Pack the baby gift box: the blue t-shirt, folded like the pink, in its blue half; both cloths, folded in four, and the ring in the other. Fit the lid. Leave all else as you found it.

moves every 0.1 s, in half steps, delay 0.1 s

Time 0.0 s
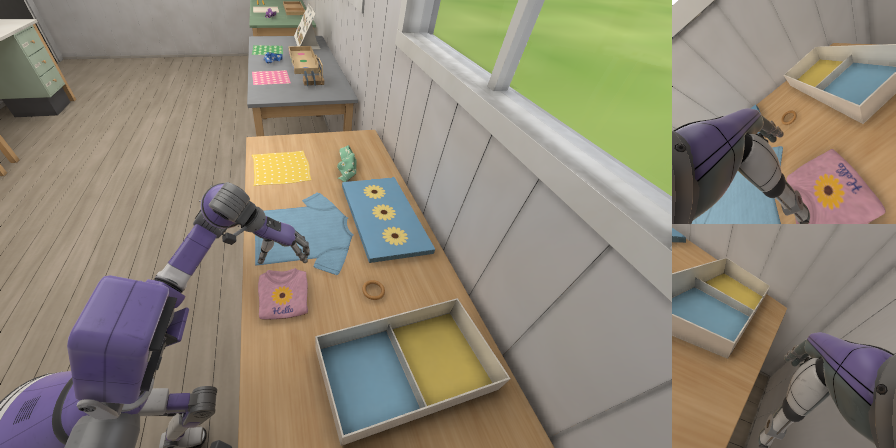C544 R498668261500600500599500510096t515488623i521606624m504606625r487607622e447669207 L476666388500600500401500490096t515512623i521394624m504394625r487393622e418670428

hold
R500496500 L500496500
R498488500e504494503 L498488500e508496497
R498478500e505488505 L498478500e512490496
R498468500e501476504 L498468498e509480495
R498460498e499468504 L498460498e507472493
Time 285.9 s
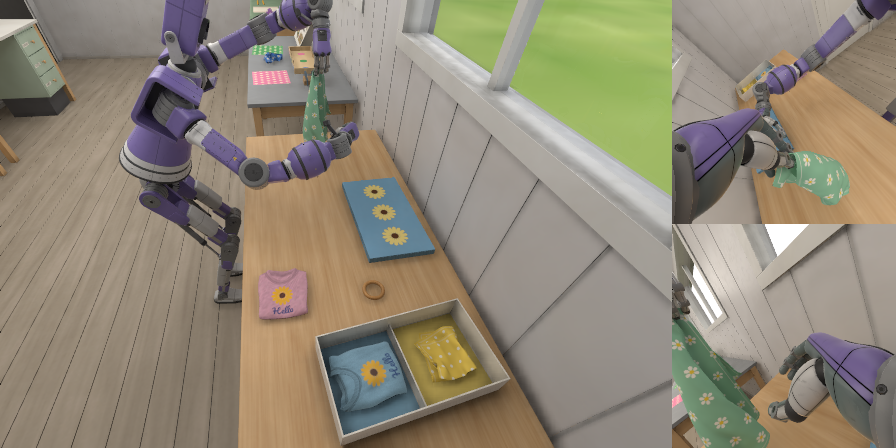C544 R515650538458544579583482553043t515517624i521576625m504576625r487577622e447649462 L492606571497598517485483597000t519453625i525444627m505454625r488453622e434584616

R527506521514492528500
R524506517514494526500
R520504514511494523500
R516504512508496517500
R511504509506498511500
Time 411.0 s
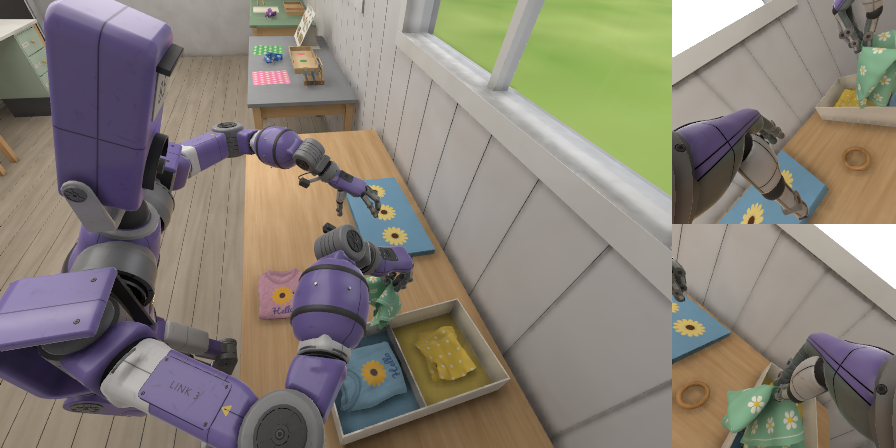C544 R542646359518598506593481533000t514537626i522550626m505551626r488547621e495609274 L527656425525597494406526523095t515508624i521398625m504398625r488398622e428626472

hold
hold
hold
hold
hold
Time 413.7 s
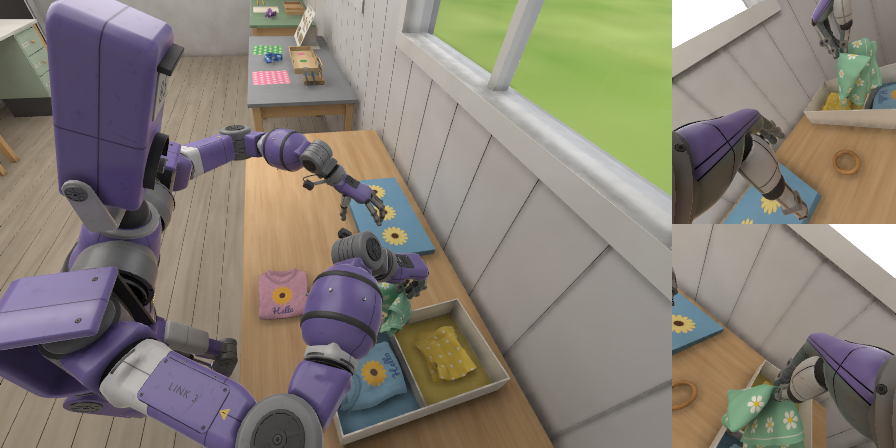C544 R550647354515599505594484532000t514537626i522550626m505551626r488547621e494610273 L530657418520598493409521534095t515508624i521398625m504398625r488398622e434627469

R543502472 L515502460503518506500
R543504472499502504500 L517502459503518506500
R543504474 L515502462503516506500
R543502474499502504500 L515502462503516506500
R541502474e503494506 L515502462503516506500
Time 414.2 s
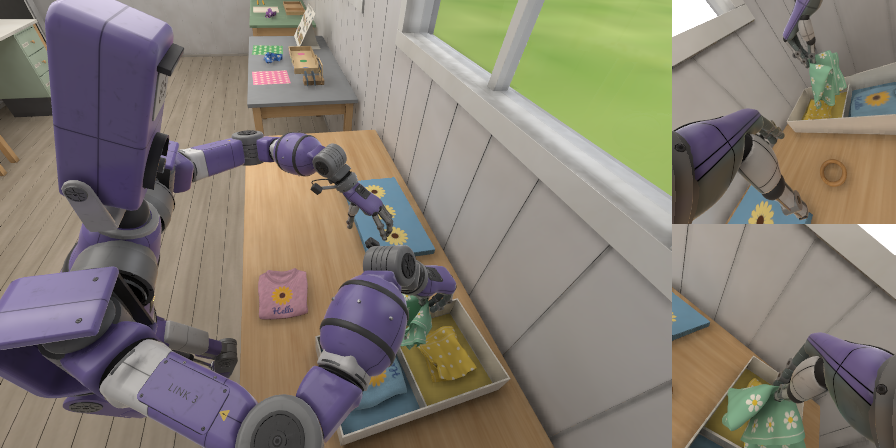C544 R562648347511599504594488531000t514537626i522550626m505551626r488547621e494610273 L534657407514599493414515549095t515508624i521398625m504398625r488398622e444627463

R541502474498502502500 L515500464503516506500
R537502475498502502500 L514502466503514504500
R528502482 L511500474501512504500
R519500489500500502500 L506500483500508502500
R509500495 L503500492
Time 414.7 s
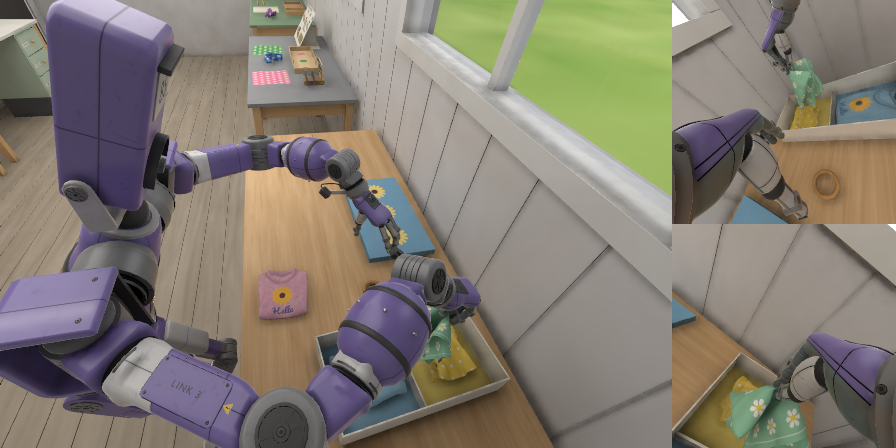C544 R571648341509600502595491530000t513539626i522550625m505552627r488547621e495610274 L537658399508599493421511560095t515508624i521398625m504398625r488398622e453627457

hold
hold
hold
hold
hold
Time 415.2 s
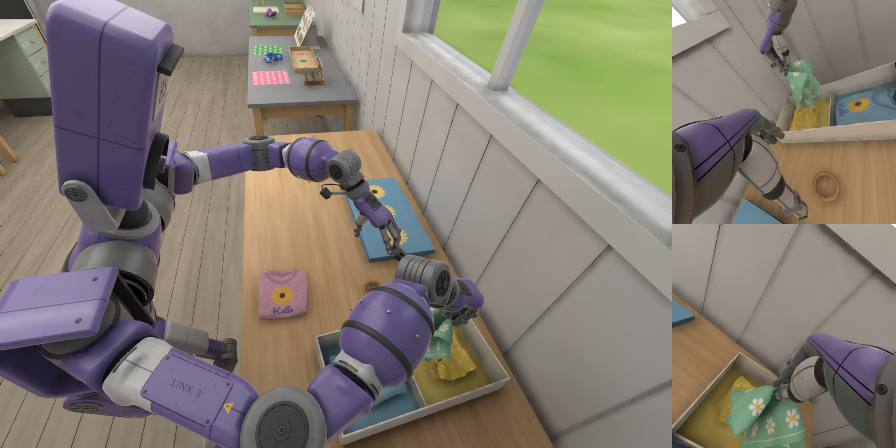C544 R572648340508600503595491530000t513539626i522550625m505552627r488547621e495610275 L537658398509599493421511561095t515508624i521398625m504398625r488398622e454627456

hold
hold
hold
R500506500e502516502 L500508500500500502500
R500524500e504552503 L500524500e503538496
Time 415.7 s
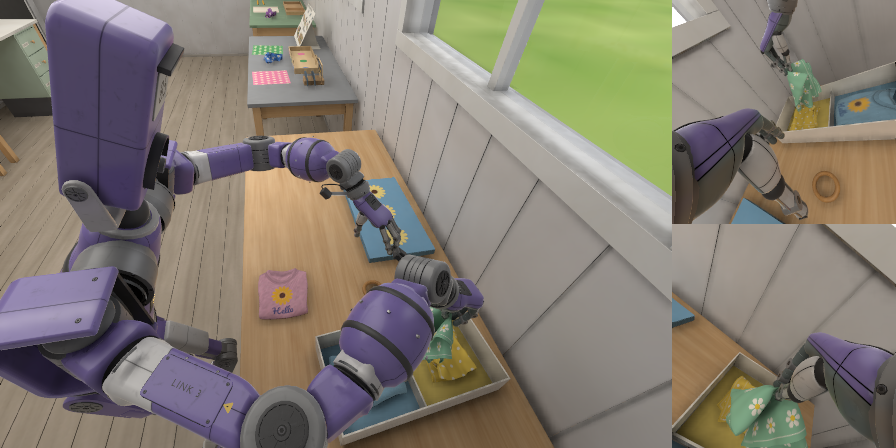C544 R572648340508600503595491530000t513539626i522550625m505552627r488547621e495610275 L537658398508599493421511561095t515508624i521398625m504398625r488398622e454627456

R500544502500500502500e507584507 L500540500e507570491
R500554500e507598509 L500550500e505584489
R500550500e505592509 L500550500e505578489
R500540500e505576507 L500542500500500500500e505564493
R500540500e505570509 L500540500e505560493
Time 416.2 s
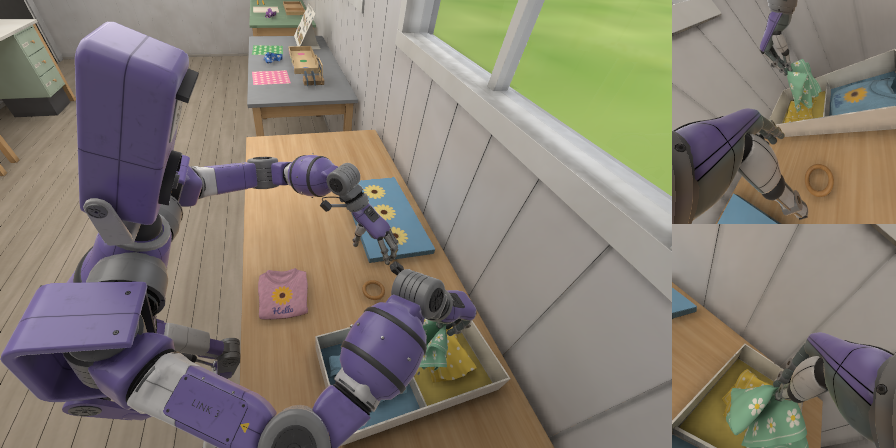C544 R572660340507600503595492529000t513539626i522550625m505552627r488547621e496630276 L537669398507600493421510561095t515508624i521398625m504398625r488398622e455644454

R500538500e505566509 L500536500e505556493
R500532500e503560510 L500532498e505552495
R500534500e504564512 L500536500e505556493
R500534500e504568514 L500536500e505558491
R500526502500500498500e504566518 L500526500e507554491
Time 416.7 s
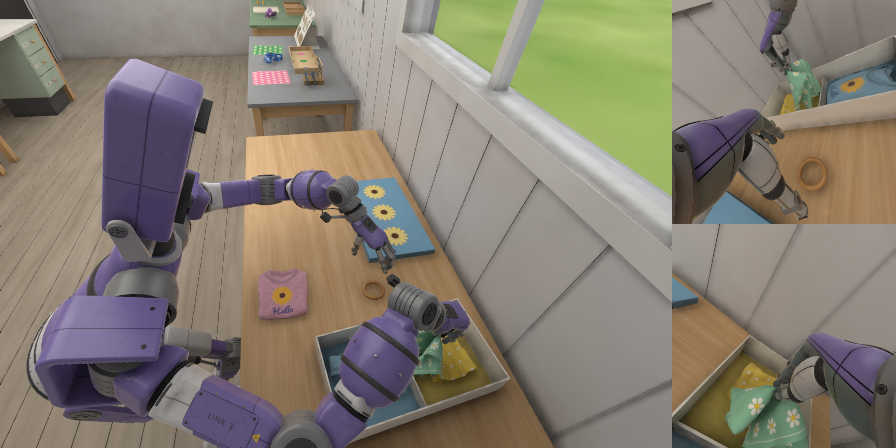C544 R572671340507600503595492529000t513539626i522550625m505552627r488547621e497651279 L537680398507600493421510561095t515508624i521398625m504398625r488398622e456662452

Re502550518 L502510500500500498500e507536493
R500500500 Le503516496
L500498500
hold
hold
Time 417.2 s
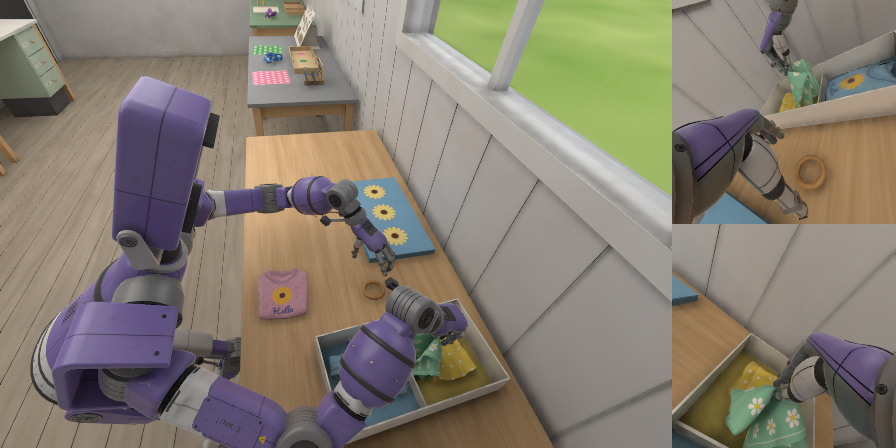C544 R572672340508600503595491529000t513539626i522550625m505552627r488547621e498657281 L537681398508599493421511561095t515508624i521398625m504398625r488398622e457667451

hold
hold
hold
hold
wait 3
R498492500
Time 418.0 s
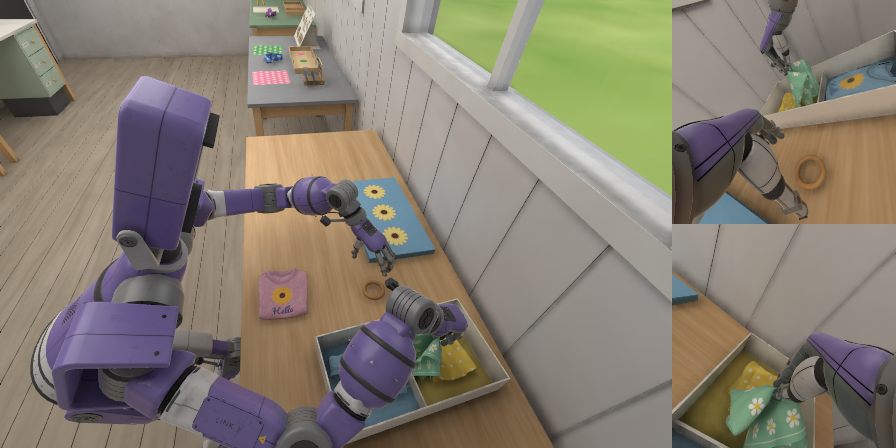C544 R572672340508600503595491529000t513539626i522550625m505552627r488547621e498657281 L537681398508599493421511561095t515508624i521398625m504398625r488398622e457667451

R496484499498502500500
R494476499
R490472497
R481466494500500502500
R475466491
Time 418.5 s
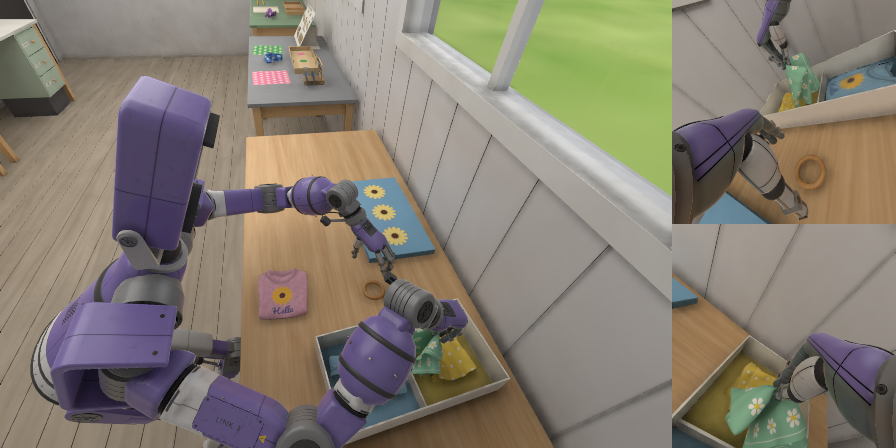C544 R570667340508600502595492529000t513539626i522550625m505552627r488547621e499655281 L537681398508599493421511561095t515508624i521398625m504398625r488398622e457667451

R466472488499500504500
R458480485
R443486483499500504500
R435490478499500504500
R431494479499500506500
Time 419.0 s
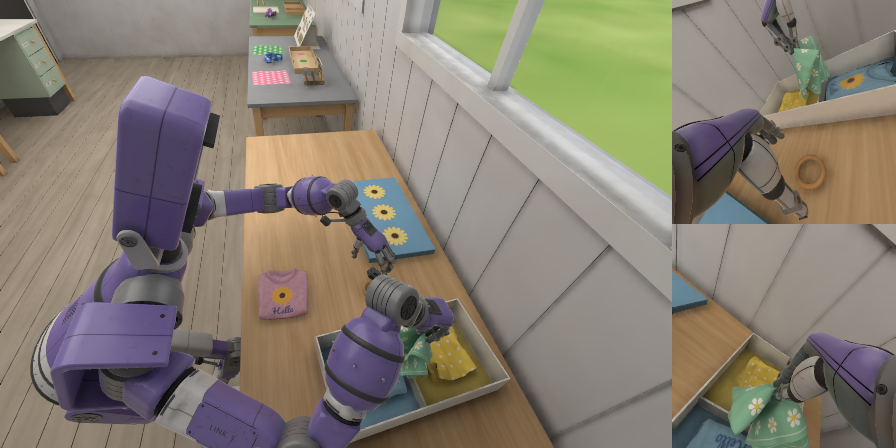C544 R558661336506600501596494529000t513539626i522550625m505552627r488547621e497654276 L537681398508599493421511561095t515508624i521398625m504398625r488398622e457667451

R435498480499500506500
R441504481499500506500
R449508482499500506500
R460510487
R468510490499500504500
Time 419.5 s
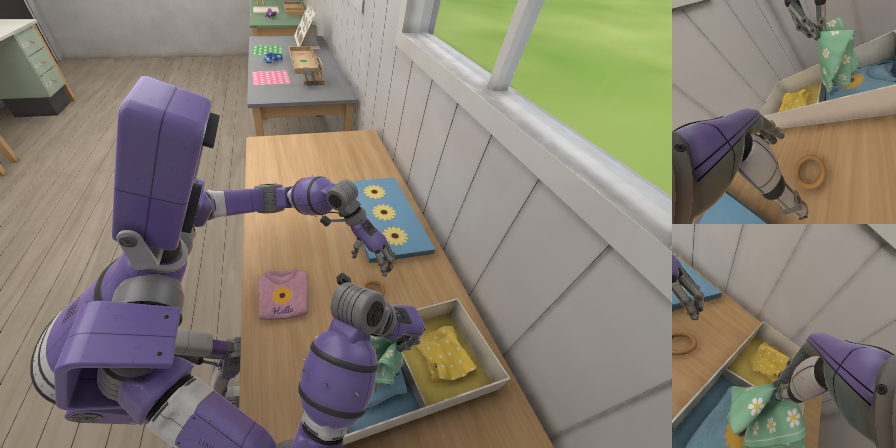C544 R542661331502600500596498529000t513539626i522550625m505552627r488547621e492656268 L537681398508599493421511561095t515508624i521398625m504398625r488398622e457667451

R477508493
R485506496498500502500
R494508499
R502510502
R510514503501500504500
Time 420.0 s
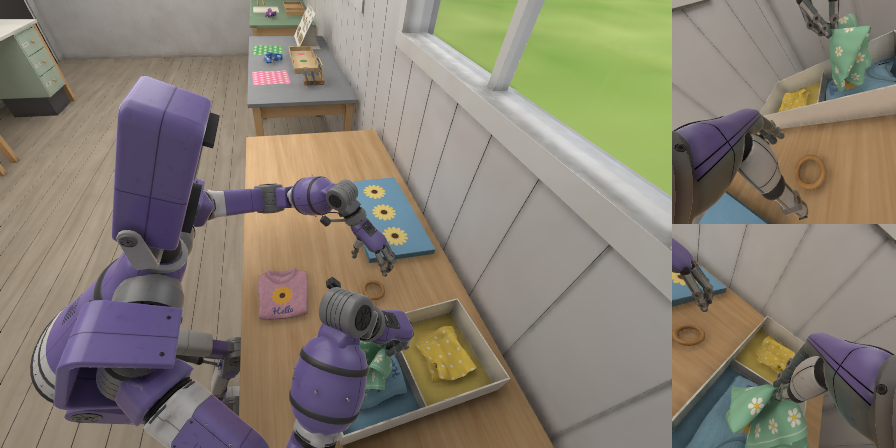C544 R538663330500600499596500529000t513539626i522550625m505552627r488547621e490657266 L537681398508599493421511561095t515508624i521398625m504398625r488398622e457667451

R515518504499500504500
R519522506
R523526507498500502500
R530528510499500504500
R534528512499500506500
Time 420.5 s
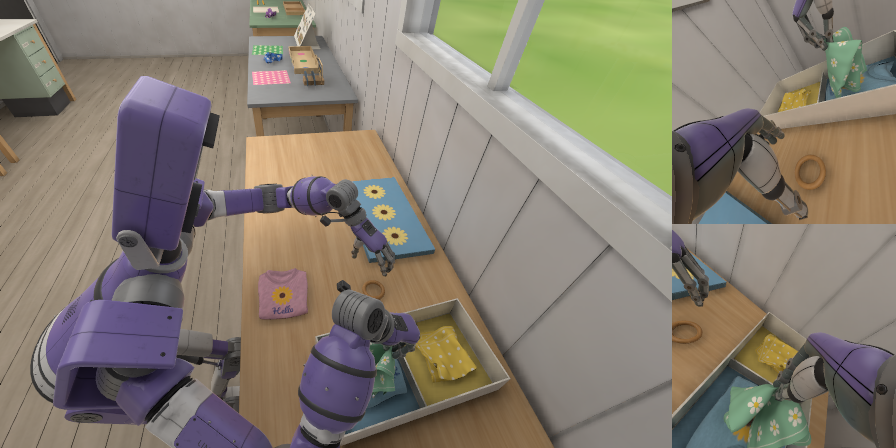C544 R543669331497600498596503529000t513539626i522550625m505552627r488547621e491659267 L537681398508599493421511561095t515508624i521398625m504398625r488398622e457667451

R540528513499500506500
R544528514499500506500
R548526516497500506500
R550526516497500506500
R553526517497500506500
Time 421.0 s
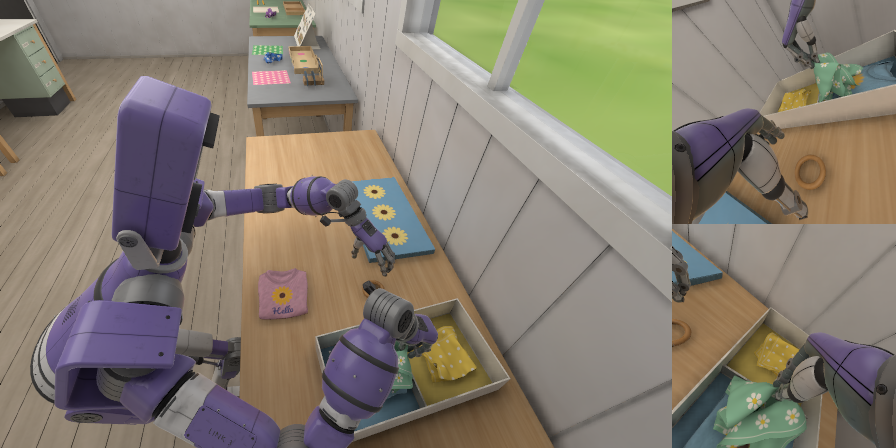C544 R554676335490599496595511529000t513539626i522550625m505552627r488547621e494660275 L537681398508599493421511561095t515508624i521398625m504398625r488398622e457667451

R553524517499500506500
R550526516499500506500
R550526516499500506500
R548526514497500504500
R544524512497500504500
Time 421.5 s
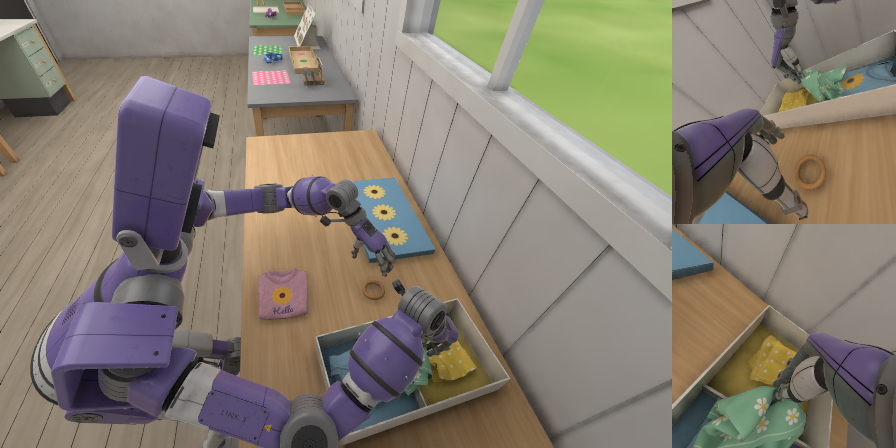C544 R567683339483598495594518529000t513539626i522550625m505552627r488547621e499657287 L537681398508599493421511561095t515508624i521398625m504398625r488398622e457667451

R538520511
R530516510500500502500
R521512507
R513508504
R506504501
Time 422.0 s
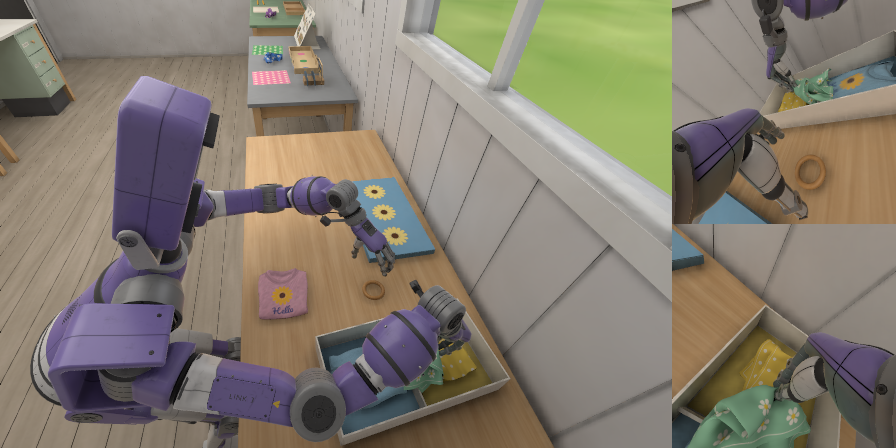C544 R575688341480598494593521529000t513539626i522550625m505552626r488547621e502654297 L537681398508599493421511561095t515508624i521398625m504398625r488398622e457667451

hold
hold
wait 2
R500498500 L496498503t500496500i500504500m500504500r500502500
R498494500 L493496507t500490500i500509500m500509500r500507500
R494488499500500498500 L490492513498498500500t500487500i500512500m500513500r500511500
